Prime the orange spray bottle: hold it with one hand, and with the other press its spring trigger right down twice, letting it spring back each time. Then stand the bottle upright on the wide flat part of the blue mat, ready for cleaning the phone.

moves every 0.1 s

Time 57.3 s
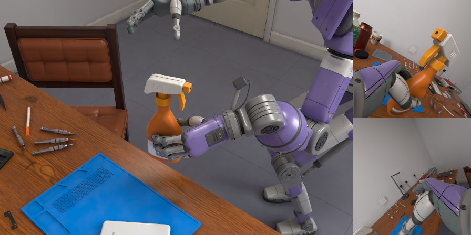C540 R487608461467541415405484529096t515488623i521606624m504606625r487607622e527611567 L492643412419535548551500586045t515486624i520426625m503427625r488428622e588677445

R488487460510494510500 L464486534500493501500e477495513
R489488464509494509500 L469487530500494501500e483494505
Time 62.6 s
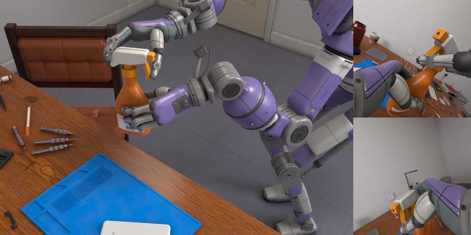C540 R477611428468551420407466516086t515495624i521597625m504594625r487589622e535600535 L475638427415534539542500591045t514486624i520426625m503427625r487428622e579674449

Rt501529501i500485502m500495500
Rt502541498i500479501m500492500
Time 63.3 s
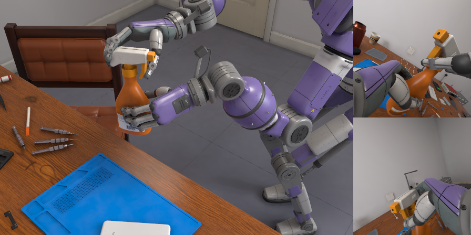C540 R476611428467551420408465516071t512508625i522594625m505593625r487589622e535600535 L476638427414534539541501591045t514486624i520426625m503427625r487428621e579674449

Rt504514500i499488501m500494500
Rt500501500i500501500m500501500r500501500
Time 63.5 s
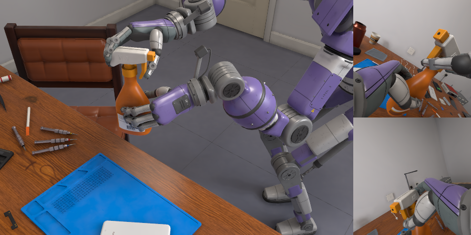C540 R476611428467551420408465516073t512506625i522595625m505593625r487589622e535600535 L476638427414534539541500591045t514486624i520426625m503427625r487428621e579674449

Rt499500500i500502500m500502500r500502500
Rt499503500i500501500m500501500r500503500 Lt504467492m501512496r501506498
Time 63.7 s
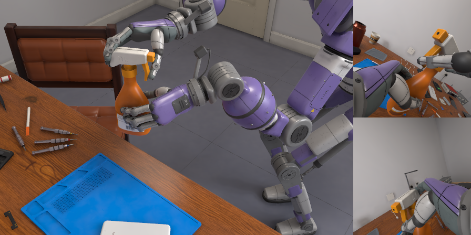C540 R477611428468551420407466516083t513499624i521598625m504597625r487590622e535600535 L475638427415534539541500591045t515486624i520426625m503427625r487428621e579674449

Rt498505501i500500501m500501500r500503500
Rt498505501i501500500r500504500
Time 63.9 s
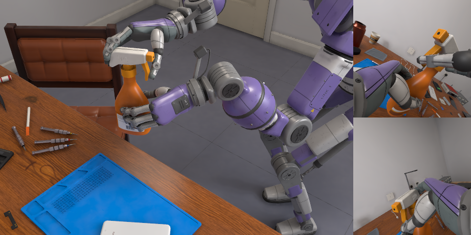C540 R477611428468551420407467516085t514499624i521600625m504598625r487592622e535600535 L475638427415534539541500591045t515486624i520426625m504427625r487428621e579674449

Rt499497501i500502501m500506500r500511500
Rt500490499i500504500m500510500
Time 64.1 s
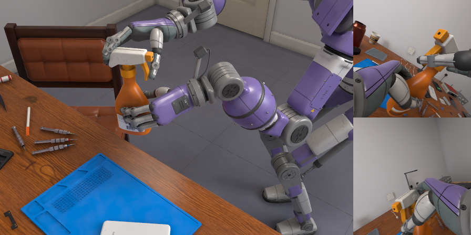C540 R477611428468551420407467516090t513496625i522603625m504601625r487599622e535600535 L475638427415534539542500591045t515486624i520426625m504427625r487428621e579674449

Rt500488497i500505499r500508500
Rt501491497i500505498m500503500r500506499
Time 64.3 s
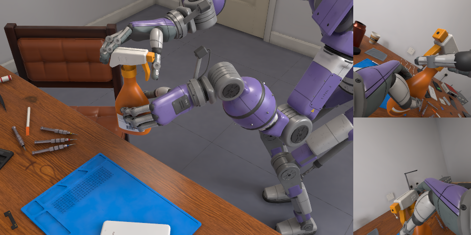C540 R477611428468551420407466516096t514489623i522605624m504607625r487603622e535600535 L475638427415534539542500591045t515486624i520426625m504427625r487428621e579674449

Rt501497499i500503499
Ri499500500
Rr500501500
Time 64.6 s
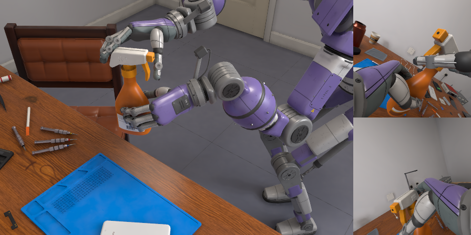C540 R477611428468551420407466516096t515487623i521607624m504607625r487607621e535600535 L475638427415534539542500591045t515486624i520426625m504427625r487428621e579674449

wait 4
Ri500499500 Lt502467492r500504499
hold
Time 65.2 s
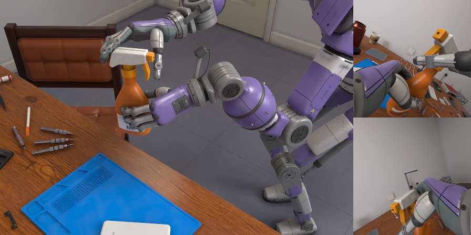C540 R477611428468551420407466516096t515487623i521605624m504607625r487607621e535600535 L475638427415534539542500591045t515486624i520426625m504427625r487428621e579674449

Ri500499500
hold
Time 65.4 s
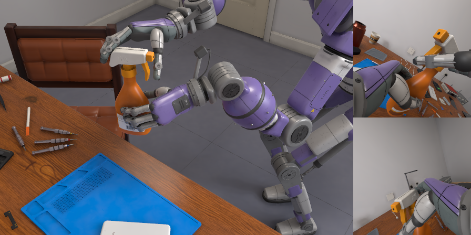C540 R477611428468551420407466516096t515487623i521605624m504607625r487607621e535600535 L475638427415534539542500591045t515486624i520426625m504427625r487428621e579674449

Ri500501500
hold
hold
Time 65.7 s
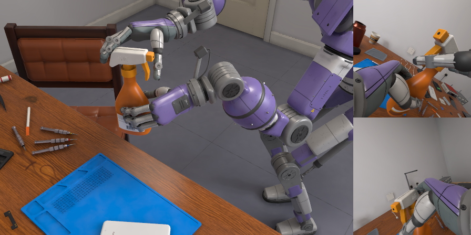C540 R477611428468551420407466516096t515487623i521607624m504607625r487607621e535600535 L475638427415534539542500591045t515486624i520426625m504427625r487428621e579674449

hold
hold
Ri500499500
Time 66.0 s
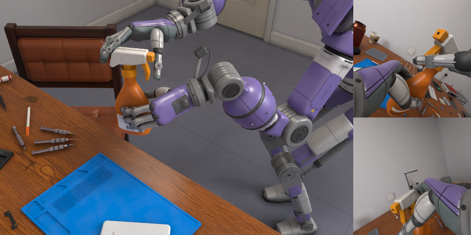C540 R477611428468551420407466516096t515487623i521607624m504607625r487607621e535600535 L475638427415534539542500591045t515486624i520426625m504427625r487428621e579674449

hold
hold
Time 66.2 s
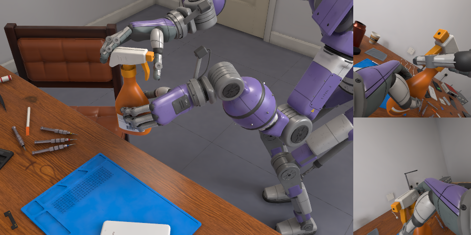C540 R477611428468551420407466516096t515487623i521605624m504607625r487607621e535600535 L475638427415534539542500591045t515486624i520426625m504427625r487428621e579674449

hold
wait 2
R502497504
